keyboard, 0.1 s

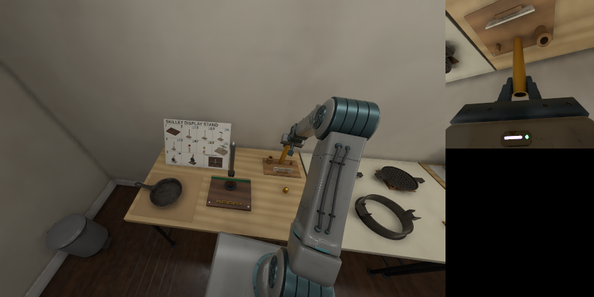R 389 623 633, 16 87 47, -95 0 33, 28. Base. Camera 792, 0 71 70, 100 0 0

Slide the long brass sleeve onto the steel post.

> a1 r17 s1 x10
